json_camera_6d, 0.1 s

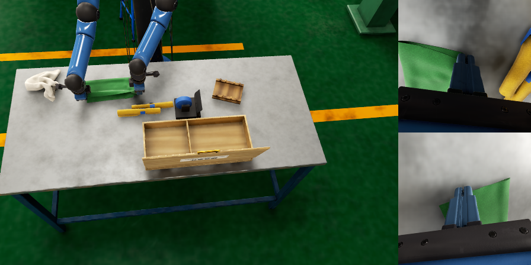R -574 -190 1688, -14 12 98, -13 -99 10, 2. L -303 -208 1718, -13 38 91, 16 92 -36, 2. Base. Camera 2312, 8 -48 -88
{"right": {"position": [-0.574, -0.190, 1.688], "rotation": [-0.981, 0.116, -0.154, -0.132, -0.986, 0.101], "gripper": 0.002}, "left": {"position": [-0.303, -0.208, 1.718], "rotation": [0.979, -0.100, 0.178, 0.160, 0.918, -0.364], "gripper": 0.002}, "base": [0.000, 0.000, 0.000]}

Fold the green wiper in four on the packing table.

{"right": {"position": [-0.574, -0.190, 1.686], "rotation": [-0.981, 0.117, -0.153, -0.134, -0.985, 0.112], "gripper": 0.021}, "left": {"position": [-0.303, -0.207, 1.717], "rotation": [0.979, -0.100, 0.177, 0.159, 0.919, -0.362], "gripper": 0.018}, "base": [0.000, 0.000, 0.000]}
